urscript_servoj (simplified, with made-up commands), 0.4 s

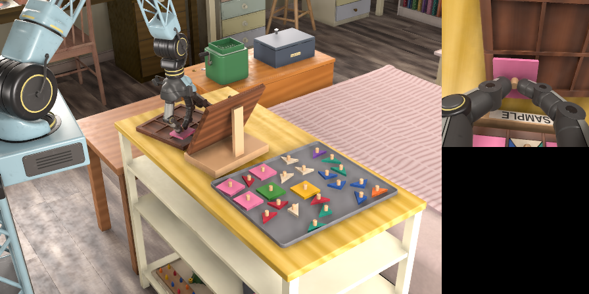R joints -30 42 -1 120 -6 17 10, 543 258 64, 4 -3 -100, 91 41 3, 6, tips 0 -17 176, 30 126 156, 0 12 178, -30 125 156. Torso joints 575. Base. Camera -34 -1352 983, 35 79 -51, 90 -43 -4
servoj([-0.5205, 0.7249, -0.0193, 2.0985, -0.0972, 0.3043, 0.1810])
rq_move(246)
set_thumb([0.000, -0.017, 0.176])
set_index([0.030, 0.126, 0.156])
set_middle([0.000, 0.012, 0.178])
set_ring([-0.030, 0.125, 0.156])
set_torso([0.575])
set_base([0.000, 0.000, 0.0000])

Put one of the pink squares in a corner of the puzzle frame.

servoj([-0.5744, 0.7529, -0.0622, 2.0995, -0.1071, 0.2724, 0.2156])
rq_move(255)
set_thumb([0.000, -0.009, 0.173])
set_index([0.030, 0.128, 0.154])
set_middle([0.000, 0.000, 0.173])
set_ring([-0.030, 0.128, 0.153])
set_base([0.000, 0.000, -0.0002])
